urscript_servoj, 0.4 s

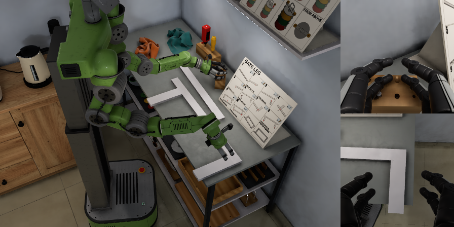R joints 14 -24 82 49 49 -109 88, 551 -250 157, 34 16 -93, 42 -91 -1, 90, tips 18 -53 146, 18 53 147, -18 52 147, -18 -53 147. L joints 30 3 35 41 87 -49 17, 688 357 95, 92 -22 -32, -23 -97 0, 14, tips 19 15 147, 18 -15 146, -18 -16 147, -18 16 147. Torso joints 743. Base. Camera 231 -1222 1463, 6 68 -73, 100 -9 -1
servoj([0.2397, -0.4149, 1.4284, 0.8524, 0.8531, -1.9020, 1.5411]) # right
rq_move(73) # right
set_thumb([0.018, -0.053, 0.146]) # right
set_index([0.018, 0.053, 0.147]) # right
set_middle([-0.018, 0.052, 0.147]) # right
set_ring([-0.018, -0.053, 0.147]) # right
servoj([0.5186, 0.0465, 0.6108, 0.7210, 1.5271, -0.8559, 0.2917]) # left
rq_move(226) # left
set_thumb([0.019, 0.015, 0.147]) # left
set_index([0.018, -0.015, 0.146]) # left
set_middle([-0.018, -0.016, 0.147]) # left
set_ring([-0.018, 0.016, 0.147]) # left
set_torso([0.743])
set_base([0.000, 0.000, 0.0000])

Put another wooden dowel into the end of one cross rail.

rq_move(72) # right
servoj([0.5185, 0.0487, 0.6097, 0.7198, 1.5275, -0.8555, 0.2910]) # left
rq_move(252) # left
set_thumb([0.019, 0.007, 0.146]) # left
set_index([0.018, -0.009, 0.147]) # left
set_middle([-0.018, -0.008, 0.147]) # left
set_ring([-0.018, 0.007, 0.147]) # left
